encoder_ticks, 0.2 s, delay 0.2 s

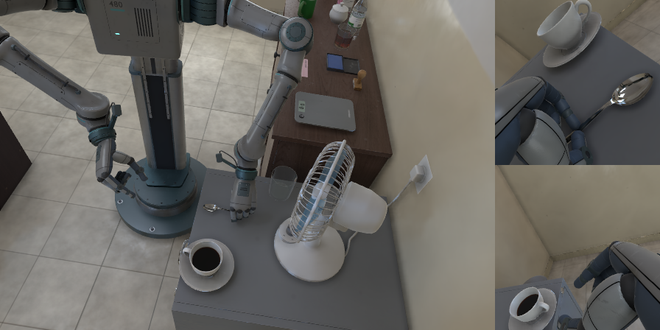R joints 110 26 48 112 -1 49 -9, 572 60 195, 27 78 -57, 93 -37 -6, 20, tips 14 21 122, 15 75 123, 6 36 87, -9 32 78, -18 32 70. L joints 97 67 42 100 25 25 -113, 529 325 -5, 2 0 -100, -99 10 -2, 0, tips 18 -37 103, 20 -54 103, 7 -33 77, -8 -29 70, -16 -30 61. Torso joints 777. Camera 1077 251 922, -63 10 -77, 3 99 11
3302,2349,2593,3324,2034,2601,1945,20,14,21,122,15,75,123,6,36,87,-9,32,78,-18,32,70,3146,2811,2520,3188,2334,2330,767,0,18,-37,103,20,-54,103,7,-33,77,-8,-29,70,-16,-30,61,777

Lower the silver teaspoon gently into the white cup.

3302,2349,2594,3325,2033,2601,1945,20,15,20,122,15,75,123,6,36,86,-9,31,78,-18,32,70,3189,2821,2495,3207,2365,2340,735,0,18,-39,102,20,-49,100,7,-32,73,-8,-29,66,-16,-31,59,777
